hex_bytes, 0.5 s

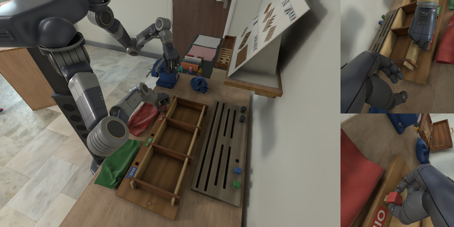R -27 673 650, 36 93 -13, 36 -1 93, 7, tips 15 32 123, 15 63 125, 7 45 63, -10 43 56, -22 42 51. L 0 537 835, 2 100 -5, -39 5 92, 22, tips 16 -28 125, 24 -65 125, 7 -65 125, -10 -40 66, -21 -39 59. Base. Camera 720, 1 74 68, 100 -1 0

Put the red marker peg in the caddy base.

7FC7F9802800800800E287DA70684D7D691185D800800800800800800800800800800800800800800800C56800800800800800800800800800800800800800800800800800800
